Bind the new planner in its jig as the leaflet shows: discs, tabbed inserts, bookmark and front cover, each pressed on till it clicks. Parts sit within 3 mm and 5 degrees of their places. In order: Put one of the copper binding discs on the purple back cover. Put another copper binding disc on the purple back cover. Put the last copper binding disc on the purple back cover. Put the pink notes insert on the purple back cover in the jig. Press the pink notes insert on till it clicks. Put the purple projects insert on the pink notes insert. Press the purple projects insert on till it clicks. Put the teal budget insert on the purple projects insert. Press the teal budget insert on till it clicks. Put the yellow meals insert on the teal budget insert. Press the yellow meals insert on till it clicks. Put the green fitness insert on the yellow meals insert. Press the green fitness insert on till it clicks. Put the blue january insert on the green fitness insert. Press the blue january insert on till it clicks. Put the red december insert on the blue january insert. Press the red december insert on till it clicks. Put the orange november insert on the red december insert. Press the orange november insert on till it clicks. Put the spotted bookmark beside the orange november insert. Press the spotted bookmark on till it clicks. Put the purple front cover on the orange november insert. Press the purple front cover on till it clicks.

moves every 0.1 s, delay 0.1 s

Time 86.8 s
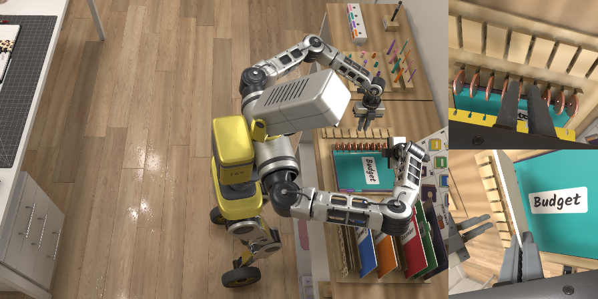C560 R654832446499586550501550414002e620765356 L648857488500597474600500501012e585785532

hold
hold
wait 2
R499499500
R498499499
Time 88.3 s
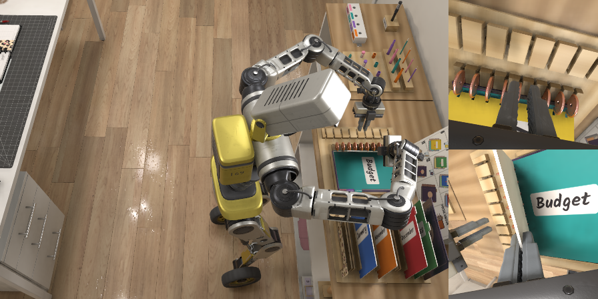C560 R653836450500587550500550413004e622767361 L648857488500597474600500501012e585785532

R500501502501500500540
R500500500500500500540
R500500500500500500540
R500500500500500500524
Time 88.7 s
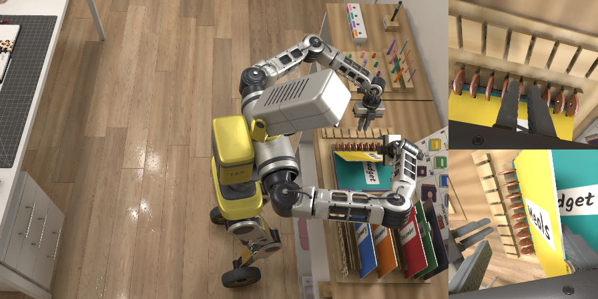C560 R653837451500587550500550413093e622768362 L648857488500597474600500501012e585785532

hold
hold
R500502499
R500513493
R500525485
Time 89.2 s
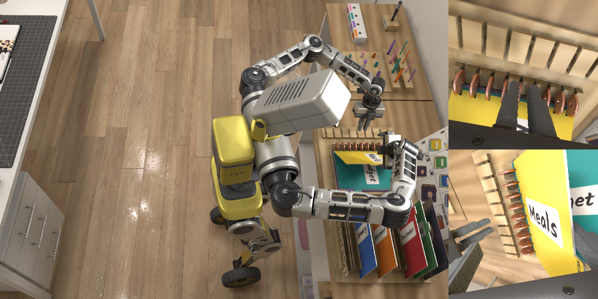C560 R653837451500586550500550414106e622768362 L648857488500597474600500501012e585785532

R500534481
R500537480
R500534484
R500527489 L500501498501500500500
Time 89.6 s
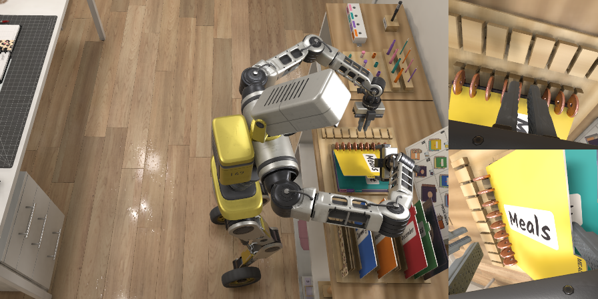C560 R653850444499586550500550414106e622775357 L648857488500597474600500501012e585785532

R500521493 L500508490507500500500
R500516494 L500515481514500500500
R500509491 L500521476517500500500
R500501488 L500524477516500500500
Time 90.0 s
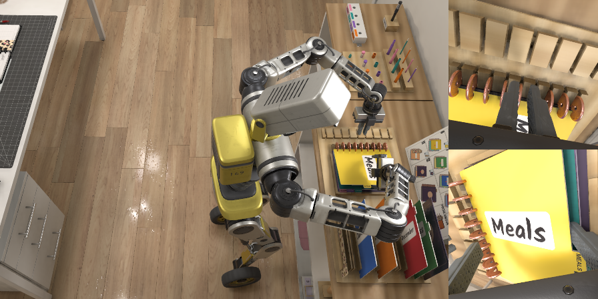C560 R653860440500586550500550414106e622781356 L648860484500599484600500501012e589785528

R500489488 L500522482510500500500
R500477489499498499460e496482489 L500517487504500500500
R502465493498488495460 L500509491
R504456497496477491460 L500503494
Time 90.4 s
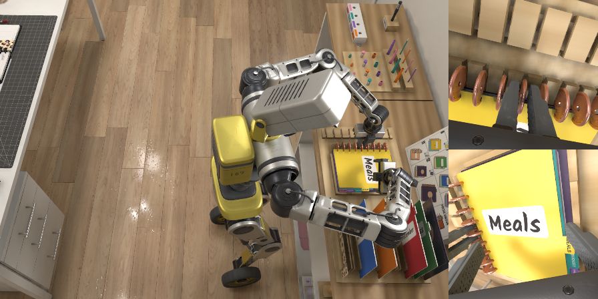C560 R653856435500587550501550413086e620777351 L649869475500600500600500501012e595788516

R505452498495472490460 L500500495
R505452497495471490474 L500499496
R506456494495471489500 L500494498
R508459490495471489500 L500489498
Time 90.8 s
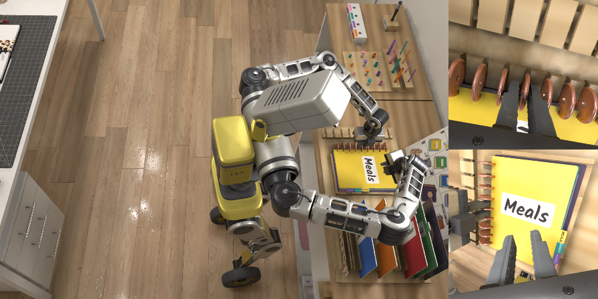C560 R655836433495590543541541419020e619769351 L648870473500600500600500501012e596788515

R512467481495471489500 L500491491
R516476471495471489500 L500497483
R520486461495471489500 L500504485
R523493454496472490500 L500510493
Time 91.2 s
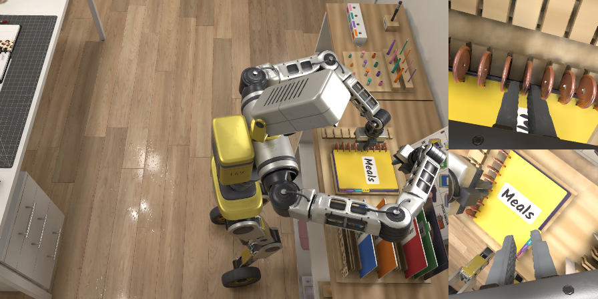C560 R660821425494594534578526442020e618764351 L648867469500600500600500501012e597787513

R525498451496474490500e495500487 L500513498
R525500450495474490500 L500514499
R526500450495474490500 L500515500
R525501454496476491500
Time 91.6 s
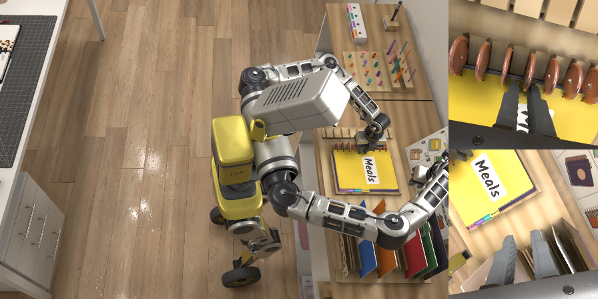C560 R670819405497597525597509477020e616764345 L649869468500600500600500501012e598788511

R517501471497485494500
hold
R503501500499499500500
hold
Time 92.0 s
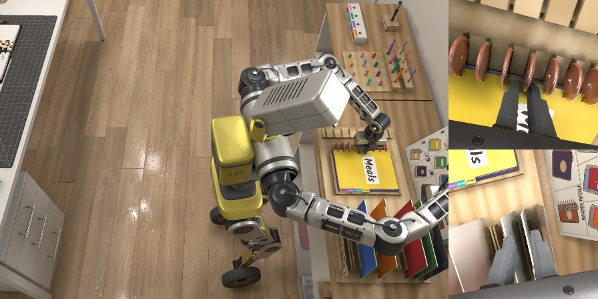C560 R676819391500598521600500500020e615766342 L649869468500600500600500501012e598788511

hold
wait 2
R503502501
R504503501
R504503501
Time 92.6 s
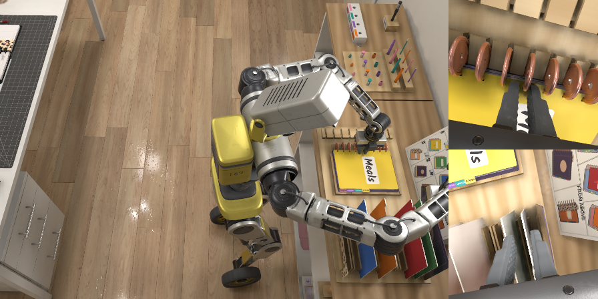C560 R677819392500598521600500500020e615766343 L649869467500600500600500501012e598788511

hold
hold
hold
R502511483496500500500 L500498502
R501521466492500500500 L500483508499500500500
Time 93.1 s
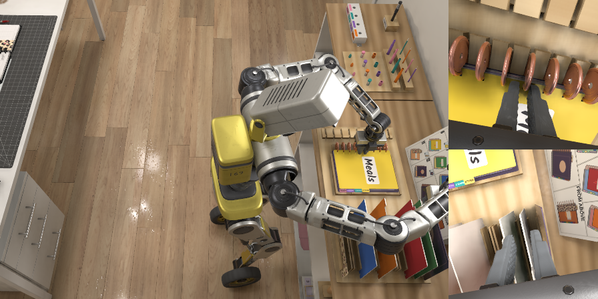C560 R677819392500598521600500500020e616766343 L648869467500600500600500501012e598788511

R499524458491500501500 L501473522493500500500
R498522458490500500500 L499474537486500500500
R499526461490500500500 L499482545483500500500
R500528466492500500500 L500489541483500500500
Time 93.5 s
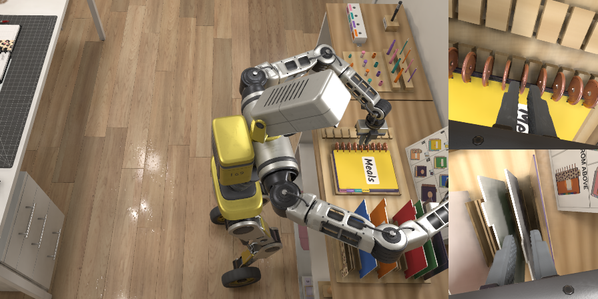C560 R677829375500600508600500500020e613769338 L648860476500599490600500501012e593785522

R500521477495500500500 L500494524489500500500
R500512488498500500480 L500498508
R500505496
hold
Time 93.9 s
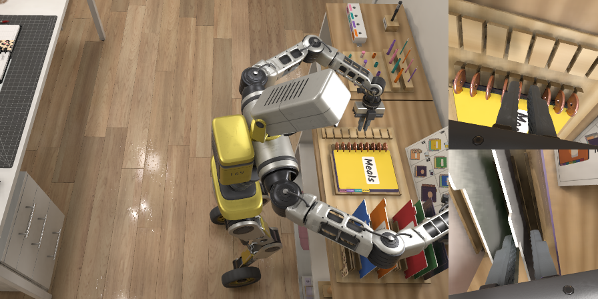C560 R677837365500600500600500501020e612772335 L648857488500596474600500501012e585786533

hold
R500497501
R501478502e498487501
R501458506502500499500
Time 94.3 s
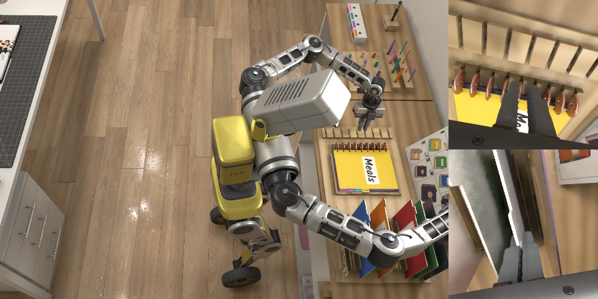C560 R677838365499600500600501500002e612772335 L648857488500597474600500501012e585786532

R500458527506500499500
R500470548510500499500
R501479560512500500500
R501482564514500500500
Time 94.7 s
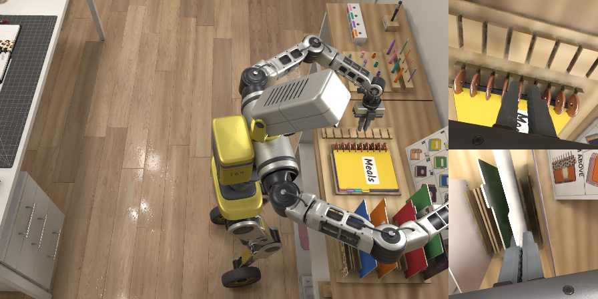C560 R677822376500600508600500500002e613765338 L648857488500597474600500501012e585786532

R500484564515500500500
R500484564514500500500
R500485565514500500500e509497525
R498486563514502501500
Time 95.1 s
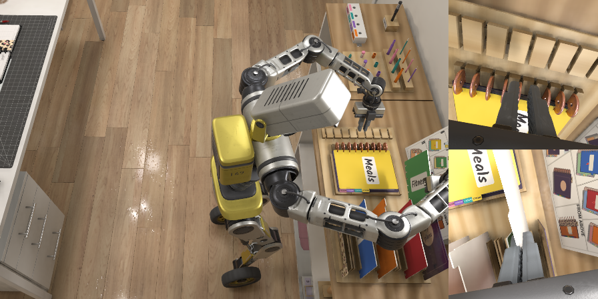C560 R677814404500596528600500500002e618765348 L648857488500597474600500501012e585786532

R490493552511512506500
R481502540508523511500
R477509527505529514500
R475512517502531516500
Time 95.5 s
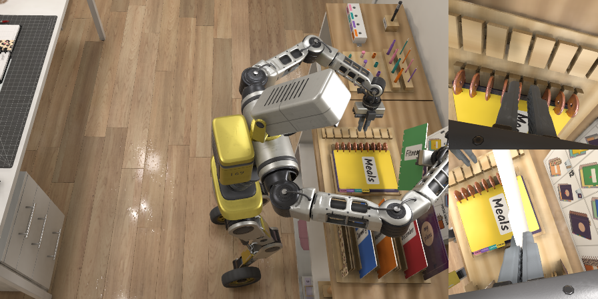C560 R673812427499590544598509483002e620765354 L648857488500597474600500501012e585786532

R475513514501531517500
R476513514502531516500
R476514514502531516500
R475514514501531517500e498493499
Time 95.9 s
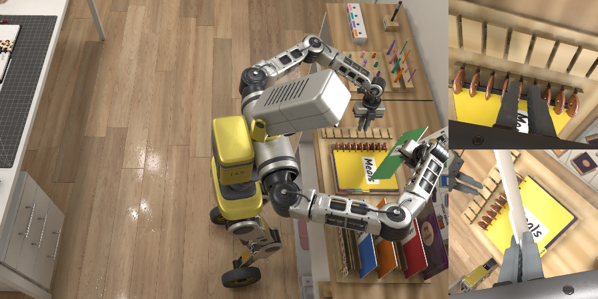C560 R662817434499588547575532442002e619764351 L648857488500597474600500501012e585786532

R475513514501530517500e498491501
R475513514502530517500e498492501 Le500496499
R476515514502530516500
R479518515501528515500
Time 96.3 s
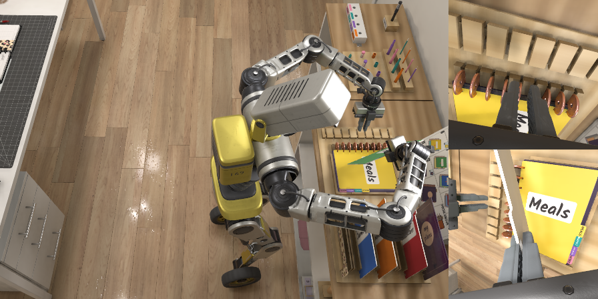C560 R651823440499587549532547418002e618761351 L648857488500597474600500501012e585786532

R486522515500518510500
R494524512500507504500
R499516507
R500505502
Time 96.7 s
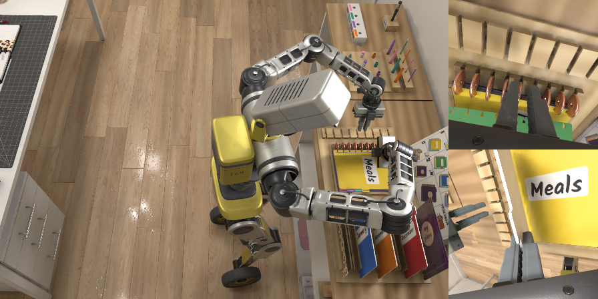C560 R645833446500587550501550413002e619761356 L648857488500597474600500501012e585785532

R500500500500500500500
hold
R500500500
R499501501500502498500
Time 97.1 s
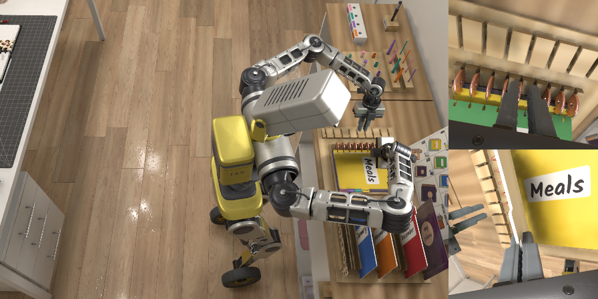C560 R645834447500587550500550413002e620762357 L648857488500597474600500501012e585785532

R498501502500503496500
R499502505
R499503508
R500504509
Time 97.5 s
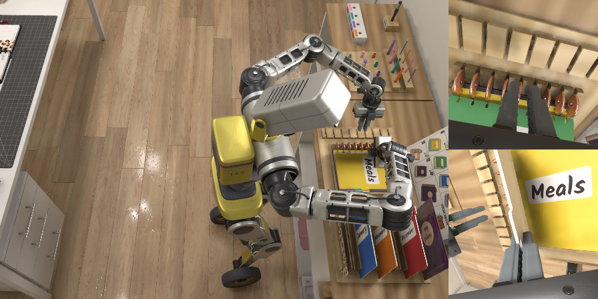C560 R644835448504587550500550413002e619760358 L648857488500597474600500501012e585785532

R500503509501500500540
R500502505501500500540
R500501501500500500540
R500500500500500500540
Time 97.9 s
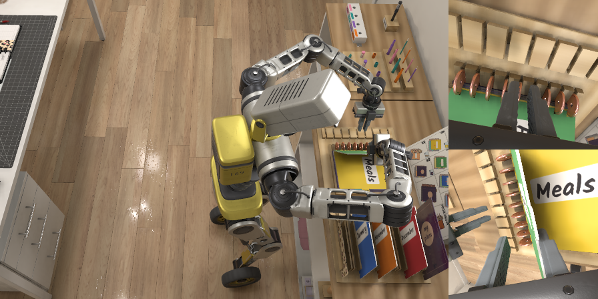C560 R644836451504586550500550414042e620761361 L648857488500597474600500501012e585785532

R500500500500501500540
R500500500500500500525
hold
R500500500500500500500
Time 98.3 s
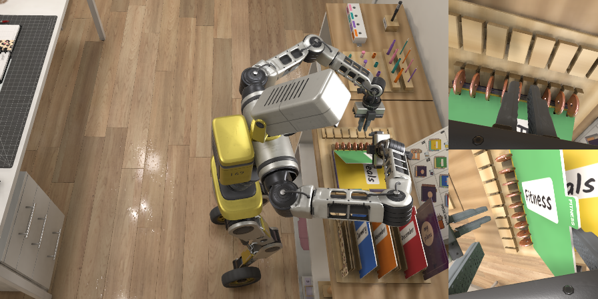C560 R644836451504586550500550414106e620760361 L648857488500597474600500501012e585785532

R500502499
R500513493
R500527486
R500535481
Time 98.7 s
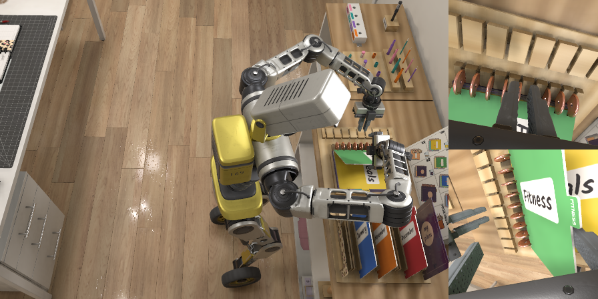C560 R644838450504586550500550413106e620761360 L648857488500597474600500501012e585785532

R500537481
R500534484
R500528488 L500501499501500500500
R500521493 L500507491507500500500
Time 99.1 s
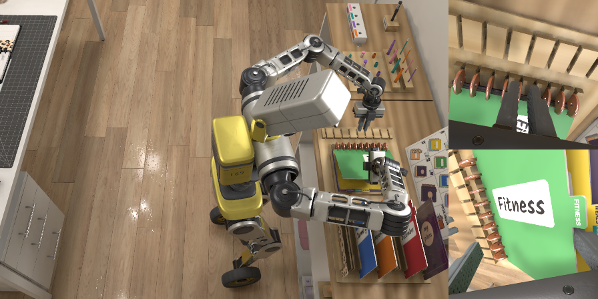C560 R644854442504586550500550414106e621769356 L648857488500597474600500501012e585785532

R500516495 L500514481514500500500
R501508492 L500520476517500500500
R501500487 L500523476517500500500
R500489487 L500521481511500500500
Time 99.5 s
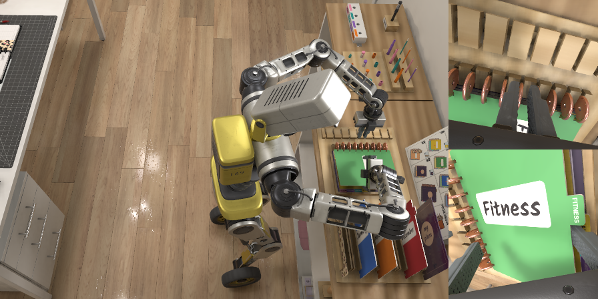C560 R645861439504586550500550414106e621773355 L648863481500600491600500501012e592785524

R499478489499498499460 L500516486
R498466494498488496460 L500509492
R498458497496477492460e494482492 L500503495
R498454498494472490460 L500500495
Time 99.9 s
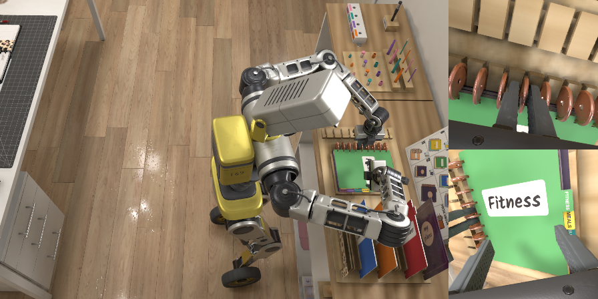C560 R644852435503587549507549413065e619769349 L648870475500600501600500501012e596787516

R497454498494471490469 L500499496
R496457494495471490500 L500493498
R495461490495471490500 L500488498
R492467482494471490500 L500491490
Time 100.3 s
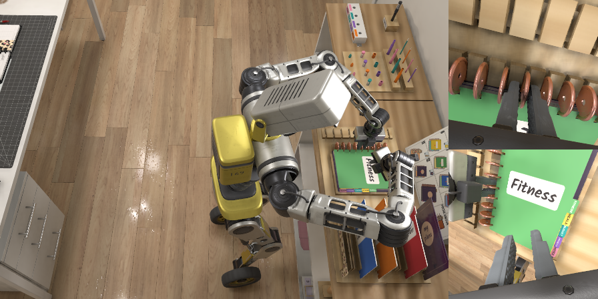C560 R643832433497591542550538422020e616761347 L648869473500600500600500501012e596787515

R490475473494472490500 L500498483
R487485462495472490500 L500505485
R484493454495472490500 L500510493
R482497451495472490500e475502464 L500513498
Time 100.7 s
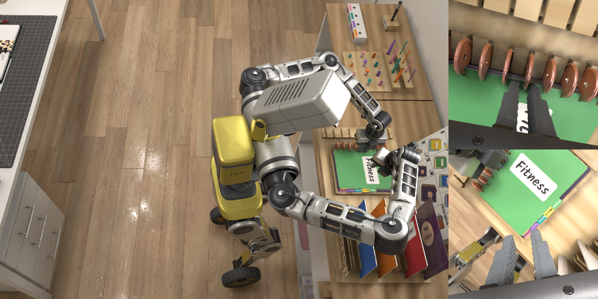C560 R639821421496594533583521449020e611758339 L648867468500600500600500501012e598787512

R482498449495473491500 L500514500
R484500448494473491500 L500515500
R486501452494475492500
R492501471496484495500
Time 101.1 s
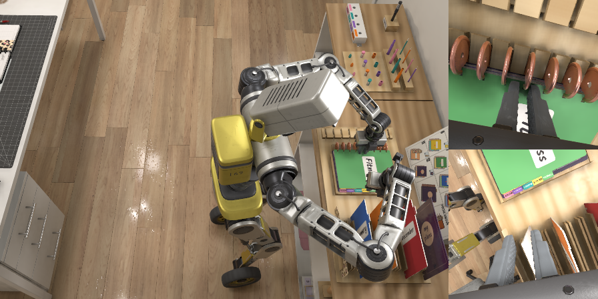C560 R630819399499597524599505487020e599761322 L649868467500600500600500501012e598788511

hold
R502502500
hold
R502503498 L500512500
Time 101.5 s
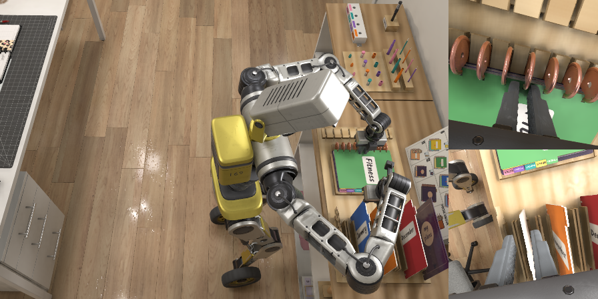C560 R628819392501598521600499501020e594763317 L649868467500600500600500501012e598788511

R502511485496500501500 L500499502
R502520472492500501500 L500483507499500500500
R500523466490500500500 L500474523493500500500
R497523466490500499500e490506492 L499475538486500500500
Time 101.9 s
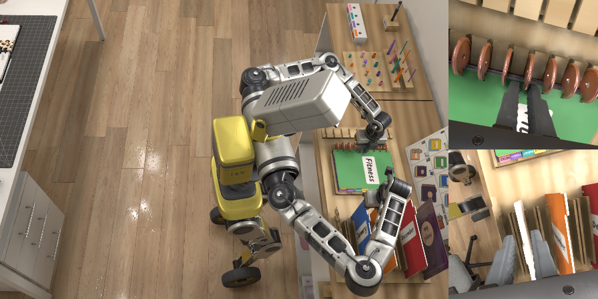C560 R629824385499599515600501501020e592766315 L649866469500600500600500501012e597786513

R498526468490500500500 L500484545482500500500
R500526471492500500500 L500489541483500500500
R500520479 L500494524490500500500
R500512489498500500480 L500498508
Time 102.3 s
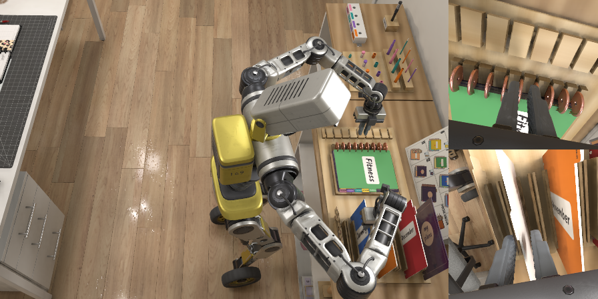C560 R628835372500600501600500501020e588769312 L648858486500597477600500501012e587785531

hold
L500501500500500500500
R500500500
R500497500
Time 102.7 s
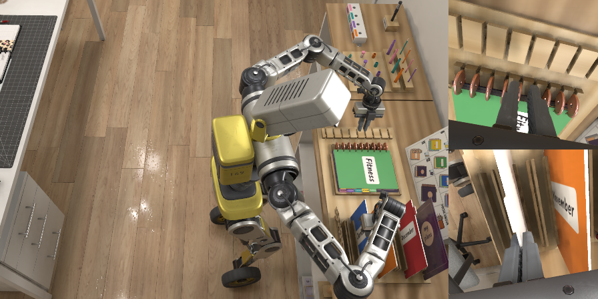C560 R628838369499600500600501501002e587770311 L648857488500597474600500501012e585786532

R500478501501500499500
R501459507
R501459527505500500500
R501469548510500500500e518480515
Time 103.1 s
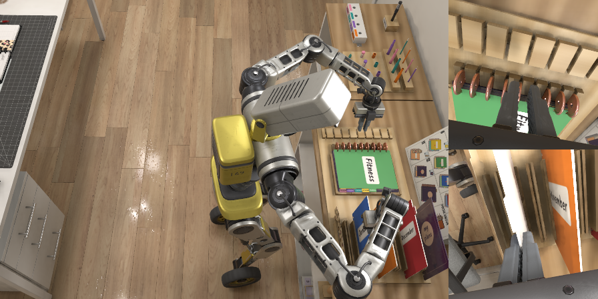C560 R628829370500600501600500500002e586769311 L648857488500597474600500501012e585786532

R500478559513500500500e522480520
R500482563514500500500e524483523
R500484565515500500500e525486526
R500485566515500500500e524488527
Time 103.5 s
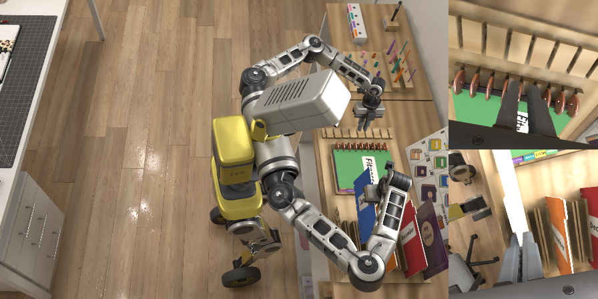C560 R628818393500598518600500500002e595761319 L648857488500597474600500501012e585786532

R500484565515500500500
R501485563514503501500
R506493553511513505500
R513502540508523511500
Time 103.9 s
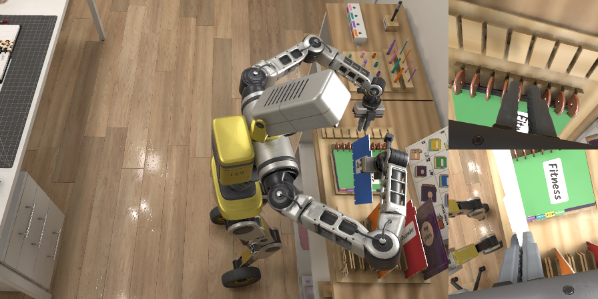C560 R628811421499593538600501499002e606756332 L648857488500597474600500501012e585786532

R517508526506529514500e512499519
R517512515503531516500e508499514
R517513511502531516500e507500513 L500500500
R517514511502531516500
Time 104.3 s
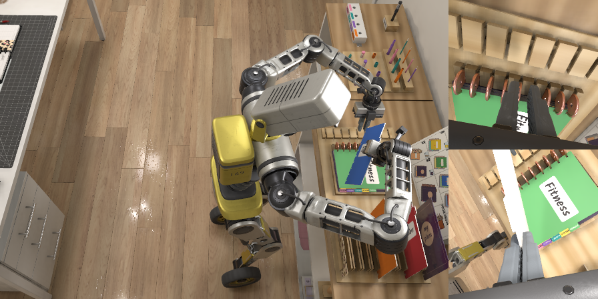C560 R634814434498589545590521462002e611755341 L648857488500597474600500501012e585786532

R517513511501531516500
R517513511501531516500
R517513511501531516500
R517514511502530516500
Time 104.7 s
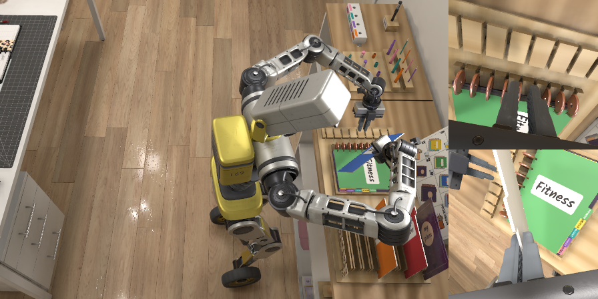C560 R641820439498588548555541427002e615756347 L648857488500597474600500501012e585786532

R517515511502530516500
R516517512501528514500
R510522513500518509500
R504524511500507504500
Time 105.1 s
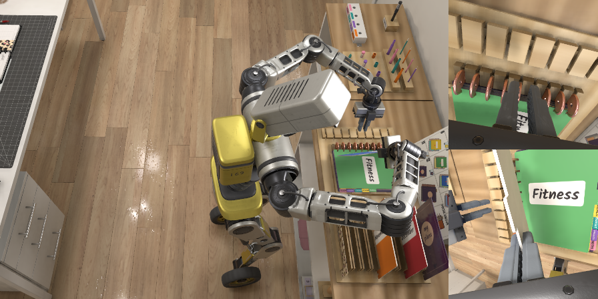C560 R649827444499587550508550414002e618759354 L648857488500597474600500501012e585786532

R500516506
R500505502
R500500500500500499500
R500499500
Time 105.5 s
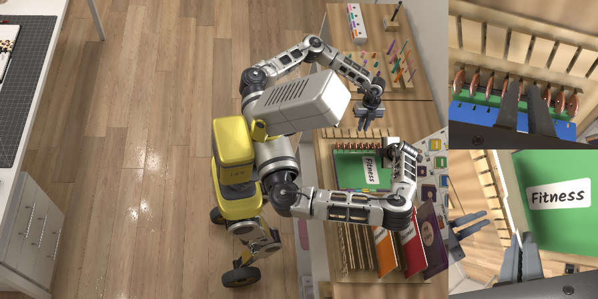C560 R650833447499587550500550413002e620762358 L648857488500597474600500501012e585786532

hold
hold
hold
R499499500
R498499499e499496500
